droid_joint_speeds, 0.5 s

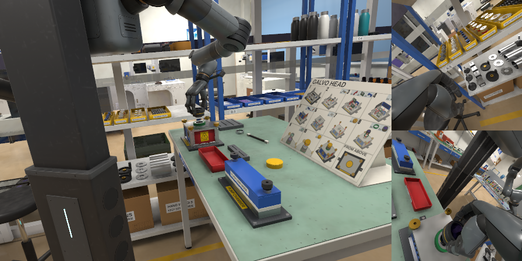R joints 41 47 -54 90 97 -94 -109, 460 -187 158, 0 0 -100, -88 48 0, 45, tips 17 15 123, 26 76 124, 6 77 125, -14 43 57. L joints -39 49 -24 120 -19 -59 96, 301 375 88, 0 -1 -100, -71 -70 1, 12, tips 16 -32 123, 25 -61 124, 6 -61 125, -13 -40 67. Torso joints 861. Base. Camera -589 -522 377, 91 31 -28, 30 -95 -8

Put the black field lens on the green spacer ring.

[0.00, -0.11, -0.05, -0.18, -0.07, 0.05, -0.10, 0.69, 0.000, 0.000, 0.000, 0.000, 0.000, 0.000, 0.000, 0.000, 0.000, 0.000, 0.000, 0.000, 0.00, 0.00, 0.00, 0.00, 0.00, 0.00, 0.00, 0.87, 0.000, 0.000, 0.000, 0.000, 0.000, 0.000, 0.000, 0.000, 0.000, 0.000, 0.000, 0.000, 0.000, 0.000, 0.000, 0.000]
